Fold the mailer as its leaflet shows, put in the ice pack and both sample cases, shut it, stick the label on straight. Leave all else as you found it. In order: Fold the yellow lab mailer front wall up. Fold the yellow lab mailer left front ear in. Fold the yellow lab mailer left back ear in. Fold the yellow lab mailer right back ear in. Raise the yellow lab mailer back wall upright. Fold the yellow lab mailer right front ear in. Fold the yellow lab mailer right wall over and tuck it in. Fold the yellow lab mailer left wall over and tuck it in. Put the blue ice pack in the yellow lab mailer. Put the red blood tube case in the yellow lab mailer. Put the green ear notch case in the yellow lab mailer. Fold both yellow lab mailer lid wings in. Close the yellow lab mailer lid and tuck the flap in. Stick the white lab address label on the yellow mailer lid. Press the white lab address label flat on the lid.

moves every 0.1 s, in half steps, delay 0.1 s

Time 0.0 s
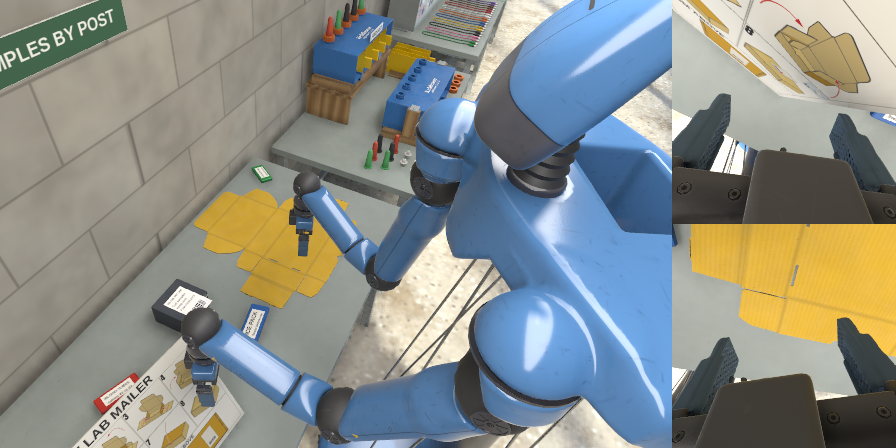C544 R497761491500600500498500600094e551725436 L450757372500600500498500600094e521713338

hold
R501500493501500502500 L506500499
R499500480503500505500 L513500500501500502500
R499502462506500508500 L530498501503500505500
R498502443508500512500 L547498501504500507500
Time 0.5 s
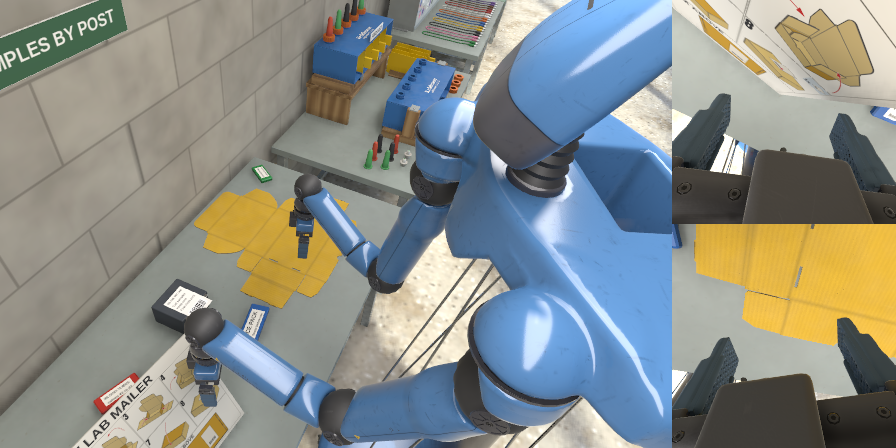C544 R497761488497600502498498600094e552725434 L452757372499600500498499600094e522713337

R498498429508500512500 L555500499506500508500
R499496427508500512500 L558500500506500508500
R501498439504500509500 L547500501504500507500
R501498457502500504500 L530500503503500505500
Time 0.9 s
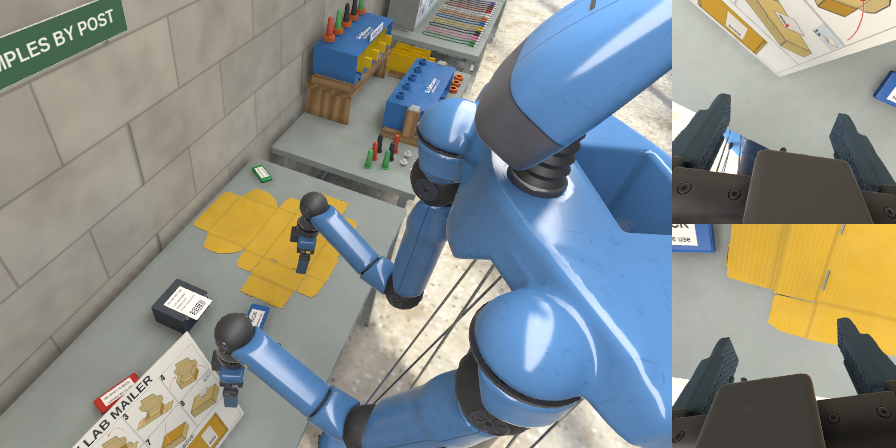C544 R497761473489599508499492600094e563726424 L464756372493600504498496600094e534720333

R498500479 L514500502
hold
L500500500
R500500500 L500500500
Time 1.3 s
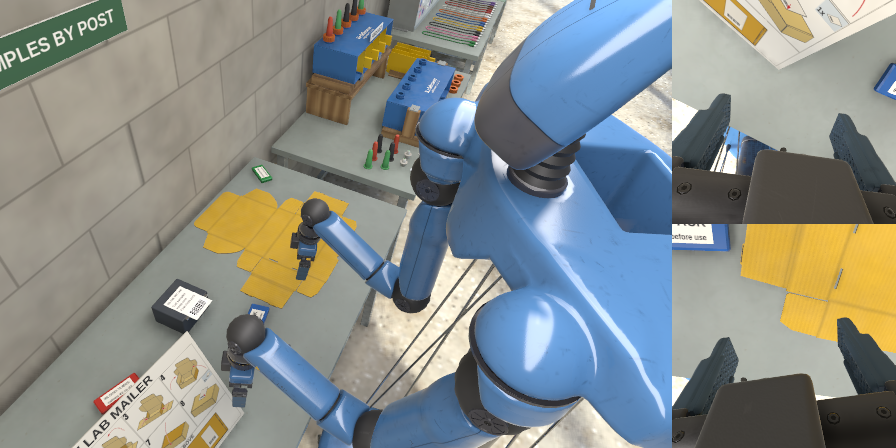C544 R497761469488599508499491600094e567726421 L467757373491599505499495600094e539721331

hold
hold
hold
R500498500
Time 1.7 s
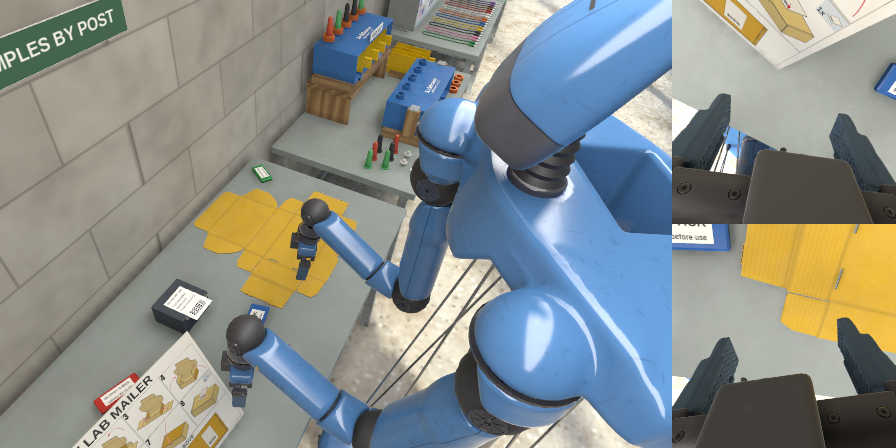C544 R497761469488599508499492600094e567726421 L467757373491599505499495600094e538721331

hold
hold
hold
hold
B500498499
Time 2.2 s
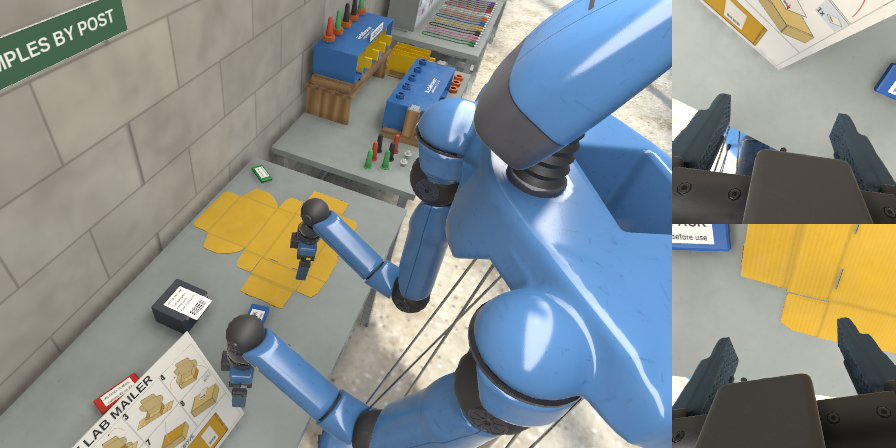C544 R497761469488599508499492600094e567726421 L467757373491599505499495600094e538721331

B500493495
R500500500 B501485489
B501478483
B501471479
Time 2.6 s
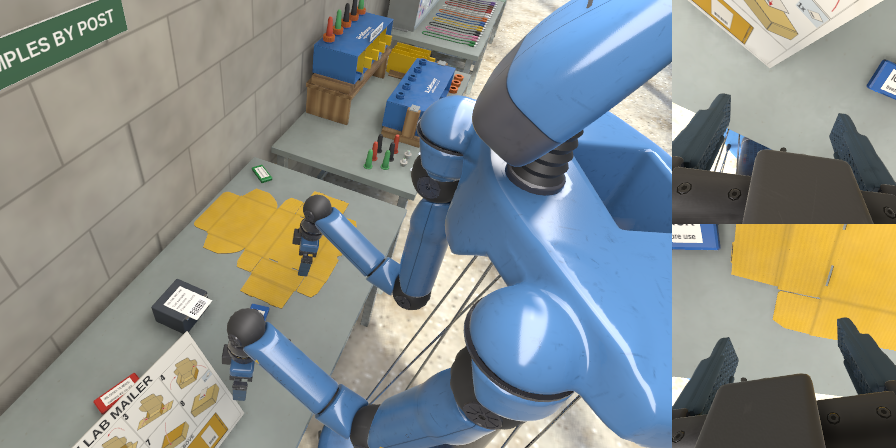C544 R499760474489599509501491600094e568726424 L467756379491599506501494600094e538721335

B501464475
B502459470
B501454466
B501451464
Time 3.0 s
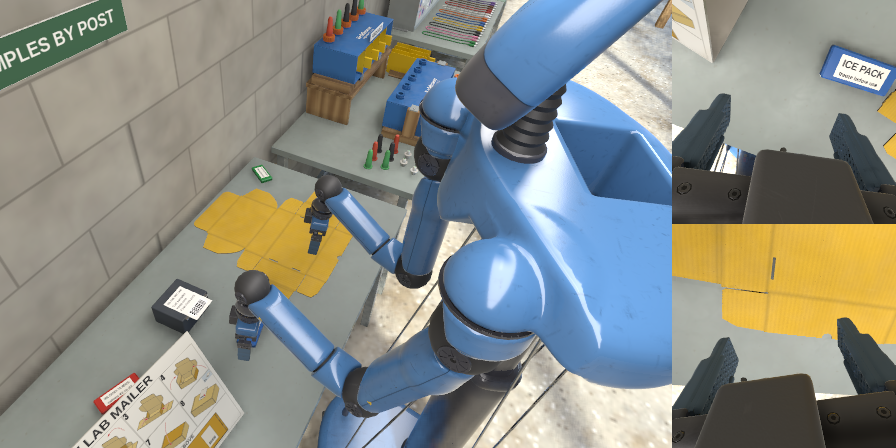C544 R507761498489599509510492599094e571726441 L467757406492599506509495599094e534721354

B501448462
B501445460
B501443458
B501443458
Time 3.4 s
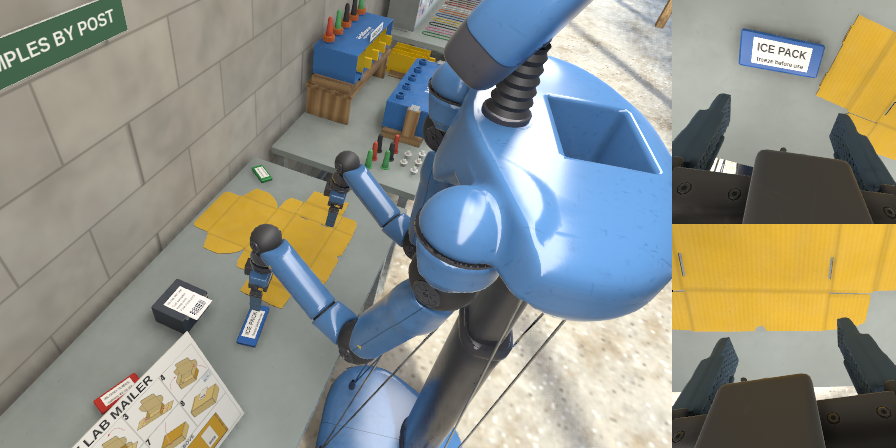C544 R523761530491599511521492597094e579726464 L472757443492599507521495598094e532721382

B501444458
B501445460
B501448462
B501451464
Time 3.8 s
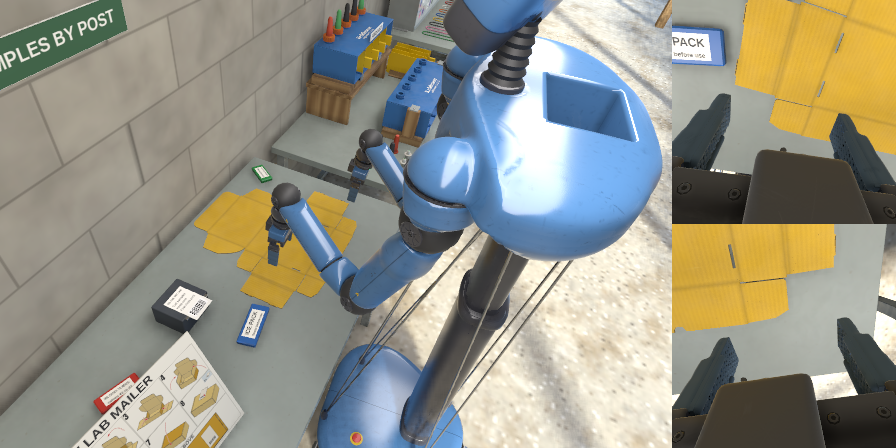C544 R543761561492599511534492594094e591726489 L482757481493599508533495594094e534721414

B501456466
B501460470
B501466475
B501472480
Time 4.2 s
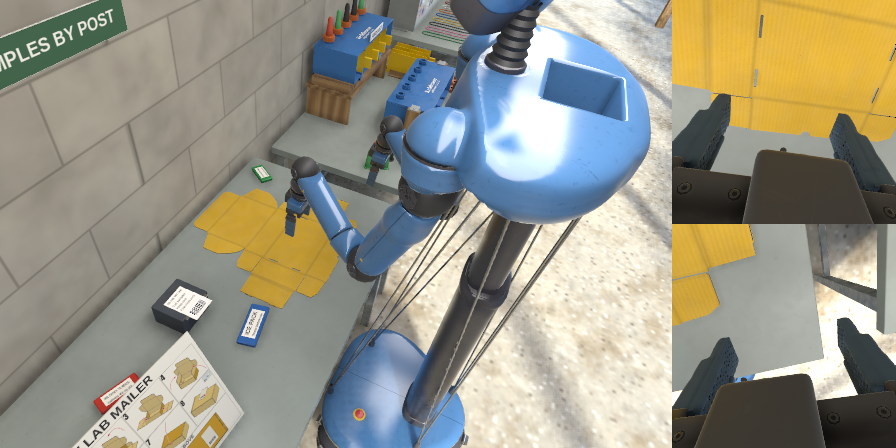C544 R562761583493599512543492590094e603726508 L493757510494599508542495591094e538721439

B501478484
B501485489
B501493494
hold
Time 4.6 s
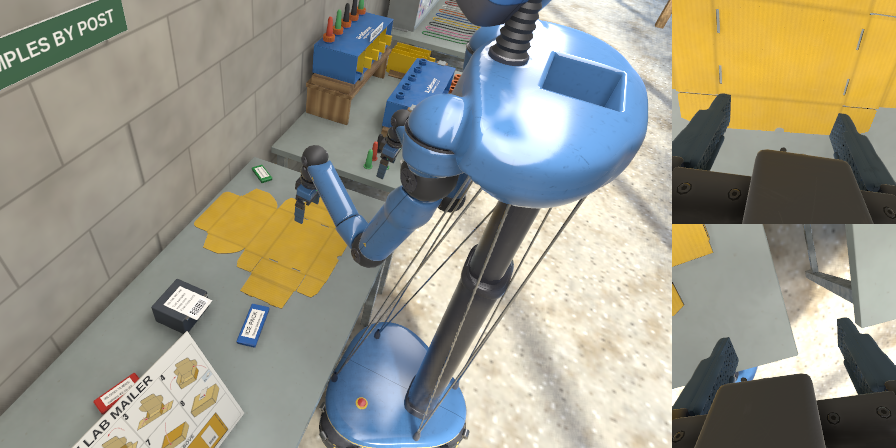C544 R571761593493599512546492588094e609726517 L499757523494599508546495589094e542721451

hold
hold
hold
hold
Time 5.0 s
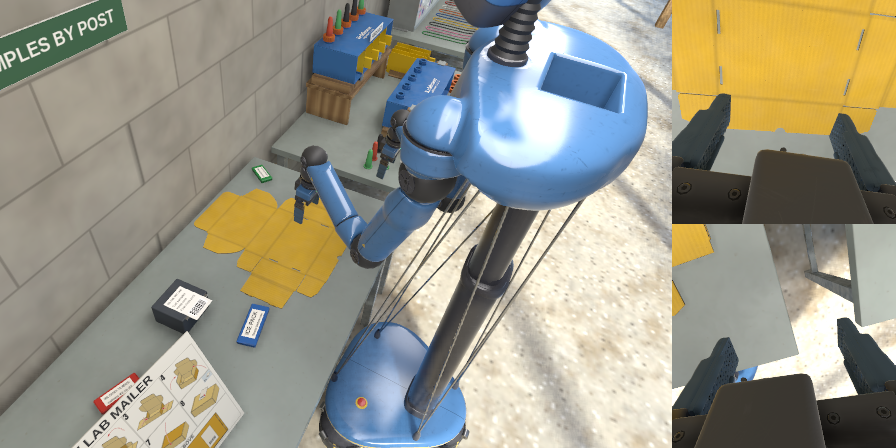C544 R570760592494599513547491588094e609726517 L498757521495599509546495589094e541721452

R500502503 L502500501500502500460
R489502495500498500500 L502504490500508503460
R473500483500496500500 L504508473502518504460
R449502469498492499500 L507514451503536507500
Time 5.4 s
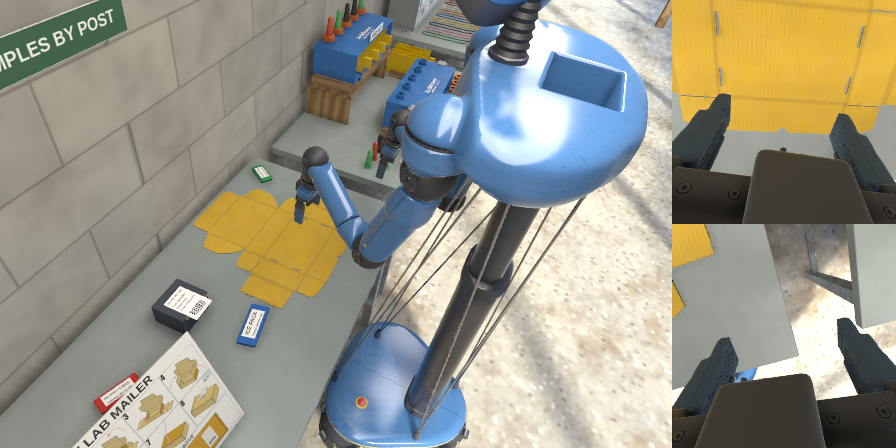C544 R569761592494599513546492589094e609726517 L499757521494599509550495586094e542722451

R428504457497488498500 L513518436504552512500
R410504447497486498500 L524520431503566517460
R397506442498484499500 L534520434500572517460
R391508440497484500500 L548518446497574518460
